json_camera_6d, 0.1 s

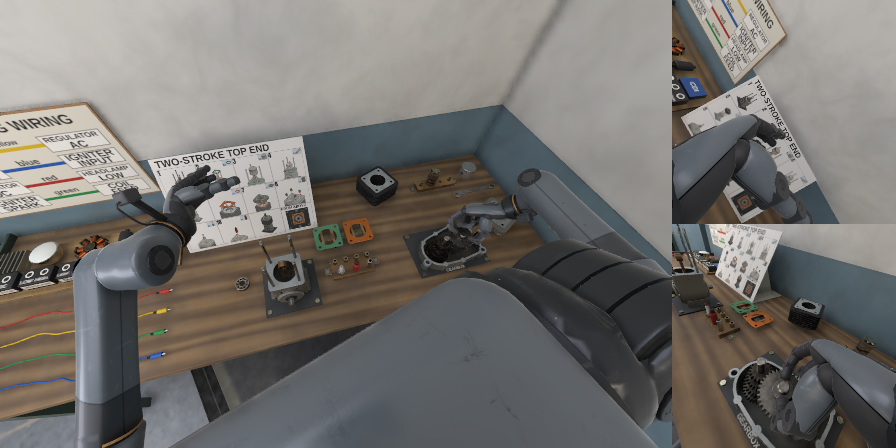R 369 36 745, -24 80 55, -65 -55 52, 13, tips 17 26 108, 26 65 110, 6 45 64, -14 43 56. L -240 -95 522, 63 -59 51, 74 24 -63, 96, tips 17 13 122, 29 -106 123, 6 -107 125, -18 -107 121. Base. Camera 739, 0 -55 -83
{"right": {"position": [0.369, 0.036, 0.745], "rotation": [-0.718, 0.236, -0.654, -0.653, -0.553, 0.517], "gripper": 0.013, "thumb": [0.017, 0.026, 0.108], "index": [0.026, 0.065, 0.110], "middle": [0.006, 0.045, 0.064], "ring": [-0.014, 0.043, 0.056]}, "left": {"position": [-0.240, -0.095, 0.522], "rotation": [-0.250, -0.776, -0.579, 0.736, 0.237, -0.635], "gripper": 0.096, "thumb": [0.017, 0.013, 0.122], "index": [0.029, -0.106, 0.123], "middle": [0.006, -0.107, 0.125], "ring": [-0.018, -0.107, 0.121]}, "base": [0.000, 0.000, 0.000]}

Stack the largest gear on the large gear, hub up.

{"right": {"position": [0.369, 0.036, 0.745], "rotation": [-0.737, 0.215, -0.640, -0.627, -0.572, 0.530], "gripper": 0.000, "thumb": [0.021, 0.043, 0.100], "index": [0.024, 0.049, 0.100], "middle": [0.006, 0.045, 0.064], "ring": [-0.013, 0.043, 0.056]}, "left": {"position": [-0.240, -0.095, 0.521], "rotation": [-0.250, -0.776, -0.580, 0.736, 0.237, -0.635], "gripper": 0.096, "thumb": [0.017, 0.013, 0.122], "index": [0.029, -0.106, 0.124], "middle": [0.006, -0.107, 0.125], "ring": [-0.018, -0.107, 0.121]}, "base": [0.000, 0.000, -0.001]}
